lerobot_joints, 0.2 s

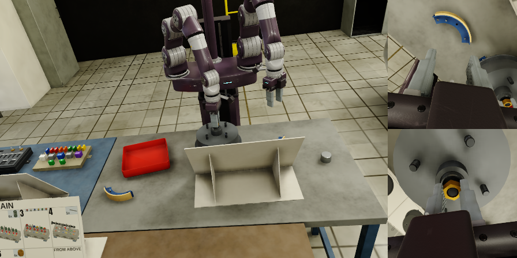R joints -32 23 31 100 0 27 133, 370 3 1020, 0 0 -100, -98 20 0, 23. L joints 14 11 17 119 -1 33 28, 364 267 1103, 0 1 -100, 66 -75 -1, 46. Torso joints 832. Base. Camera 1538 94 1773, -82 -14 -55, -7 99 -15
{"right_j1.pos": -31.8, "right_j2.pos": 22.6, "right_j3.pos": 30.7, "right_j4.pos": 99.5, "right_j5.pos": 0.0, "right_j6.pos": 27.4, "right_j7.pos": 133.4, "right_grip.pos": 24, "left_j1.pos": 14.1, "left_j2.pos": 11.1, "left_j3.pos": 16.9, "left_j4.pos": 118.8, "left_j5.pos": -0.7, "left_j6.pos": 33.0, "left_j7.pos": 27.9, "left_grip.pos": 49, "t1.pos": 831.7, "forward.pos": 0.0, "left.pos": 0.0, "turn_left.pos": 0.0}

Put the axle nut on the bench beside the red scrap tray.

{"right_j1.pos": -31.8, "right_j2.pos": 22.2, "right_j3.pos": 30.8, "right_j4.pos": 99.9, "right_j5.pos": -0.4, "right_j6.pos": 26.8, "right_j7.pos": 122.4, "right_grip.pos": 0, "left_j1.pos": 14.1, "left_j2.pos": 11.1, "left_j3.pos": 16.9, "left_j4.pos": 118.8, "left_j5.pos": -0.7, "left_j6.pos": 33.0, "left_j7.pos": 27.9, "left_grip.pos": 49, "t1.pos": 831.7, "forward.pos": 0.0, "left.pos": 0.2, "turn_left.pos": 0.0}
